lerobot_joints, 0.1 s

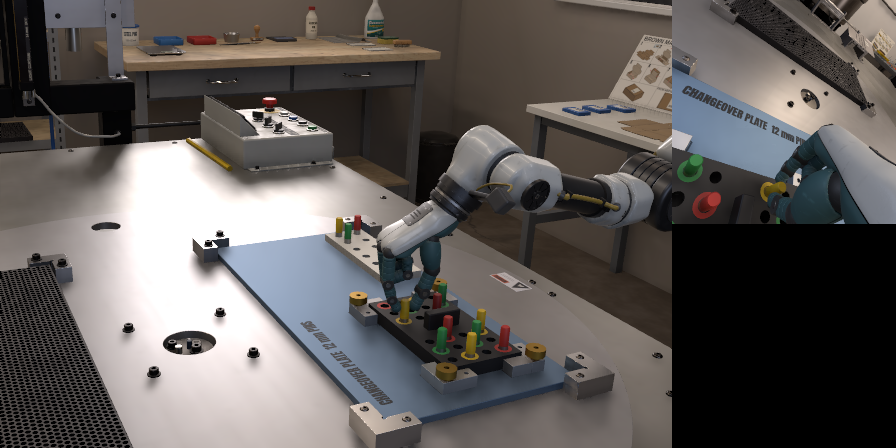R joints 45 12 61 -7 -72 25, 649 -387 59, 0 0 -100, 86 -51 0, 4, tips 15 33 124, 16 59 126, 7 45 63, -10 43 56, -22 42 51. Torso joints 406. Base. Camera 1425 316 533, -64 -70 -33, -75 67 4
{"j1.pos": 45.5, "j2.pos": 11.9, "j3.pos": 61.1, "j4.pos": -6.5, "j5.pos": -72.2, "j6.pos": 24.6, "grip.pos": 4, "thumb_x.pos": 15.4, "thumb_y.pos": 33.0, "thumb_z.pos": 124.0, "index_x.pos": 16.0, "index_y.pos": 58.8, "index_z.pos": 125.8, "middle_x.pos": 6.7, "middle_y.pos": 44.7, "middle_z.pos": 63.2, "ring_x.pos": -10.0, "ring_y.pos": 43.0, "ring_z.pos": 55.6, "little_x.pos": -22.0, "little_y.pos": 41.9, "little_z.pos": 51.1, "t1.pos": 405.7, "forward.pos": 0.0, "left.pos": 0.0, "turn_left.pos": 0.0}

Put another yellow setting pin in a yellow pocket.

{"j1.pos": 45.4, "j2.pos": 11.9, "j3.pos": 61.1, "j4.pos": -6.5, "j5.pos": -72.2, "j6.pos": 24.6, "grip.pos": 10, "thumb_x.pos": 15.4, "thumb_y.pos": 28.9, "thumb_z.pos": 124.0, "index_x.pos": 15.8, "index_y.pos": 61.8, "index_z.pos": 125.7, "middle_x.pos": 6.6, "middle_y.pos": 44.7, "middle_z.pos": 63.1, "ring_x.pos": -10.1, "ring_y.pos": 43.2, "ring_z.pos": 55.1, "little_x.pos": -21.7, "little_y.pos": 41.9, "little_z.pos": 51.2, "t1.pos": 405.7, "forward.pos": 0.0, "left.pos": 0.0, "turn_left.pos": 0.0}
